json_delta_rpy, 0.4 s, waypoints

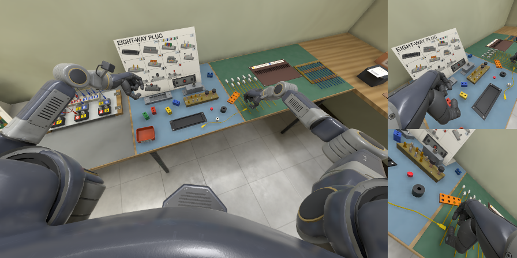R 644 -264 44, 0 0 -100, 86 50 0, 8, tips 17 31 106, 18 64 108, 6 43 74, -10 41 66, -22 39 60. L 506 272 227, -1 -50 -86, -100 1 1, 13, tips 18 -27 107, 18 -67 108, 6 -43 74, -10 -40 66, -22 -39 60. Base. Camera 100 7 665, 49 5 -87, 9 -100 0

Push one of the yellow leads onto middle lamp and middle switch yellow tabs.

{"right": {"position": {"x": -7.6, "y": 16.4, "z": -36.6}, "thumb": {"thumb_x": 0.0, "thumb_y": -0.2, "thumb_z": 0.1}, "index": {"index_x": 0.0, "index_y": 0.1, "index_z": 0.1}, "middle": {"middle_x": 0.0, "middle_y": 0.2, "middle_z": 0.8}, "little": {"little_x": 0.2, "little_y": 0.0, "little_z": 0.1}}, "left": {"position": {"x": 0.1, "y": 0.0, "z": 0.1}, "thumb": {"thumb_x": -0.1, "thumb_y": 0.2, "thumb_z": 0.0}, "index": {"index_x": 0.0, "index_y": 0.0, "index_z": -0.1}, "middle": {"middle_x": 0.3, "middle_y": 0.0, "middle_z": 0.8}, "ring": {"ring_x": 0.0, "ring_y": 0.0, "ring_z": 0.4}, "little": {"little_x": 0.2, "little_y": 0.0, "little_z": 0.1}}, "base": {"forward": 0.0, "left": -0.1, "turn_left": 0.0}}
